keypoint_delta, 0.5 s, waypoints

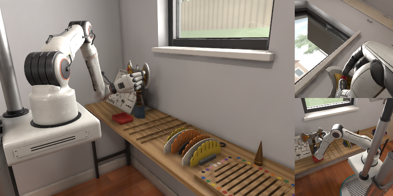R -34 231 1305, 78 -22 59, 54 -25 -80, 4, tips 24 48 155, 25 82 158, 9 64 89, -14 61 79, -32 60 72. Base. Camera 555, -1 29 96, 100 4 0

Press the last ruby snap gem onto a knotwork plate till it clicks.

R497501501506497493500499500t500501500i500500500m500500500r499500500l501500500 B500500500
